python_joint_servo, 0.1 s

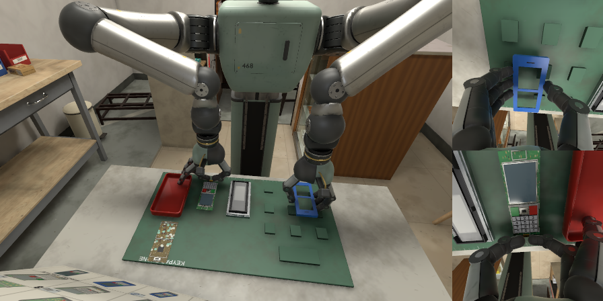R joints 107 37 -118 128 -68 1 -88, 400 -161 20, -1 1 -100, -7 -100 -1, 4, tips 0 -13 129, 23 91 138, 0 8 131, -23 91 138. L joints 118 19 -128 111 -56 14 -96, 483 108 45, 0 3 -100, -7 -100 -3, 49, tips 0 36 145, 23 -31 147, 0 -31 147, -23 -31 147. Torso joints 710. Base. Camera 917 -84 543, -79 -4 -62, -5 100 0
right.servo_j([1.871, 0.641, -2.060, 2.233, -1.179, 0.016, -1.539])
right.gripper.move(0.004)
right.move_thumb(0.000, -0.013, 0.129)
right.move_index(0.023, 0.091, 0.138)
right.move_middle(0.000, 0.008, 0.131)
right.move_ring(-0.023, 0.091, 0.138)
left.servo_j([2.054, 0.323, -2.241, 1.933, -0.983, 0.252, -1.679])
left.gripper.move(0.049)
left.move_thumb(0.000, 0.036, 0.145)
left.move_index(0.023, -0.031, 0.147)
left.move_middle(0.000, -0.031, 0.147)
left.move_ring(-0.023, -0.031, 0.147)
torso.move(0.710)
base.move(0.000, 0.000, 0.000)

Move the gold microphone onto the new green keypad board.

right.servo_j([1.865, 0.641, -2.063, 2.231, -1.176, 0.008, -1.543])
right.gripper.move(0.000)
right.move_thumb(0.000, -0.012, 0.127)
right.move_middle(0.000, 0.005, 0.129)
right.move_ring(-0.023, 0.090, 0.138)
left.gripper.move(0.034)
left.move_thumb(0.000, 0.028, 0.144)
left.move_index(0.023, -0.027, 0.146)
left.move_middle(0.000, -0.027, 0.146)
left.move_ring(-0.023, -0.027, 0.146)
